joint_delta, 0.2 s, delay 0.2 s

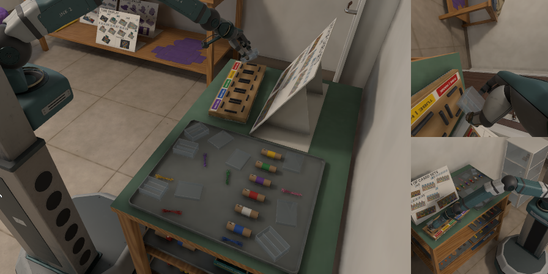R joints 38 61 65 0 -57, 675 -499 93, 5 -67 -74, 100 7 0, 28, tips 15 16 124, 15 75 125, 6 44 67. Torso joints 627. Base. Camera -452 -772 694, 68 28 -68, 38 -93 0

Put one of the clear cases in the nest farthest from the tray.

R499523496480501485t500505499i500495499m500500500 B500500500
